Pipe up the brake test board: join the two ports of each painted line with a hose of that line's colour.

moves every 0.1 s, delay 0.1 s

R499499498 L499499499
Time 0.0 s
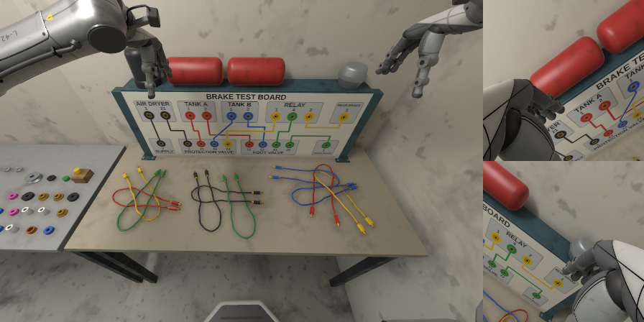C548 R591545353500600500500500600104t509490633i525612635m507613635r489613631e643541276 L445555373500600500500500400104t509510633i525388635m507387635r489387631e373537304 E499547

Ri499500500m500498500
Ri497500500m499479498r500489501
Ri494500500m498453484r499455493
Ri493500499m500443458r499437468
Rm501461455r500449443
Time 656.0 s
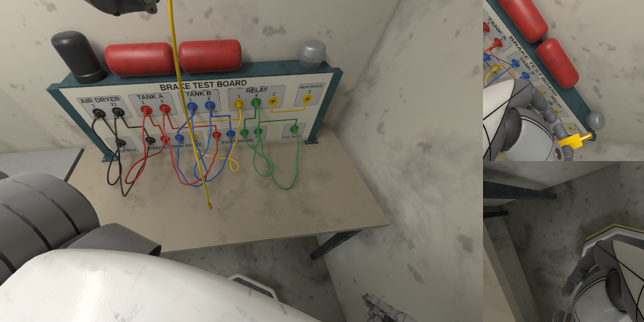C552 R579647251437524574525596490009t517533622i518569624m507547580r489544571e600589133 L482509335594513533533435432002t518462623i519438623m507451568r489453560e365512293 E522552

L552523497494494507500t505491497
L549526502494494507500t505489496i502512494e557435533
L545529506493494506500t505486495i502514493e561443529
L542530509493494506500t505484494i503515491
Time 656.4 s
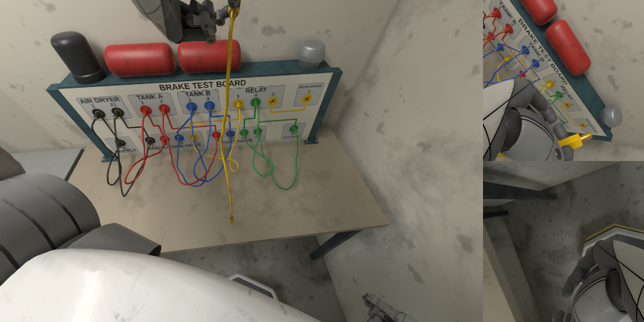C552 R579647251437524574525596490009t517533622i518569624m507547580r489544571e600589132 L502520335589525539545433441001t518462623i519438623m507451568r489453560e387486306 E522552

L541531512493495506500t506482493i504517490
L539532516494495505500t506480491i504519488
L538534518494495505500t506480491i505520488
L536534520494495504500t506480491e561491525
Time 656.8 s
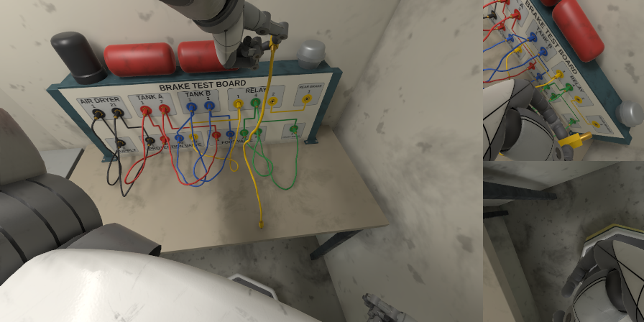C552 R579647251437524574525596490009t517533622i518569624m507547580r489544571e600589133 L517533340584535542553432449001t518462623i519438623m507451568r489453560e407476316 E522552

L534534521493495504500t506480491e557498523
L532534523493495504500t506480491e553505523
L531535525493495504500t506480491e550512523
L530535526494495503500t506480491
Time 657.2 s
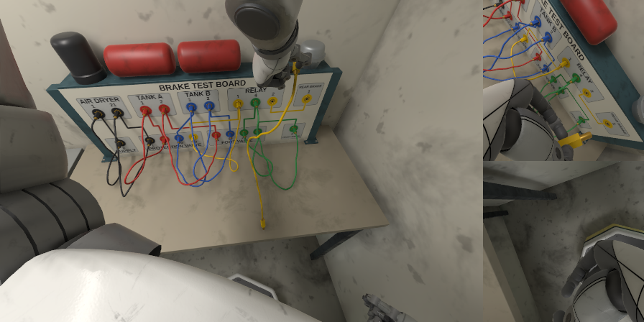C552 R579647251437524574525596490009t517533622i518569624m507547580r489544571e599589132 L533550350577545544562432461001t518462622i519438623m507451568r489453560e437475328 E522552

L530535527494495503500t506480491
L529534529493495503500t506480491
L527535530493495503500t506480491
L525535531493495502500t506480491
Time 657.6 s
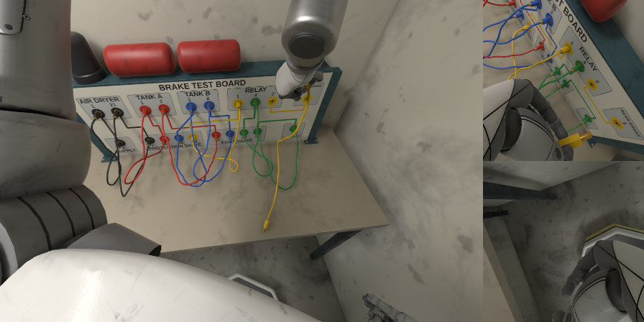C552 R579647251437524574525596490009t517533622i518569624m507547580r489544571e599589132 L546565362572554545568432473001t518462622i519438623m507451568r489453560e454485336 E522552

L524535532493495502500t506480491e534530516
L523535533493495502500t506480491
L523535534493495502500t506480491
L521535535493494502500t506480491
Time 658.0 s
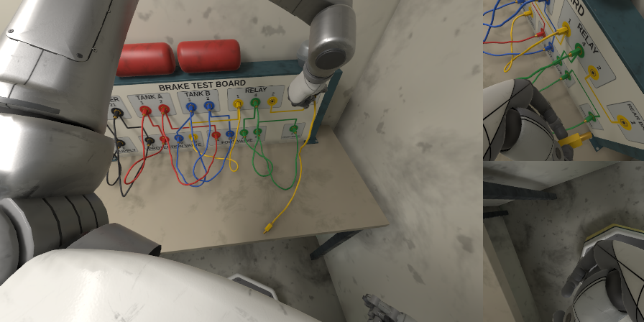C552 R579647250437524574525596490009t517533622i518569624m507547580r489544571e599589132 L556579373567560544572433483001t518462622i519438623m507451568r489453560e465494341 E522552

L520535536492494502500t506480491
L518535537491494501500t506480491i505520487
L516534539491494501500t506480491
L514534541491493501500t506480491
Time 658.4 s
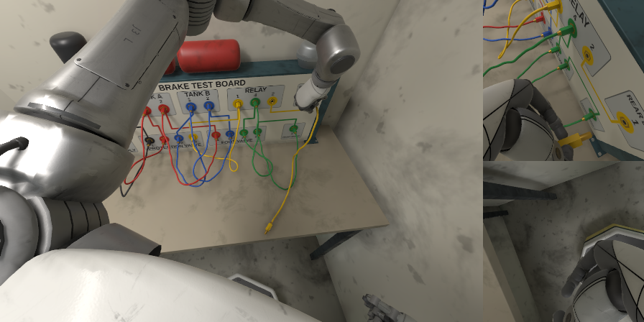C552 R579647250437524574525596490009t517533622i518569624m507547580r489544571e599589132 L566597389560569541576435500001t518462622i519438623m507451568r489453560e480517346 E522552

L511532541490493501500t506480491
L505525534493495500500t506480491
L500517525t506480491
L496507514t506480491
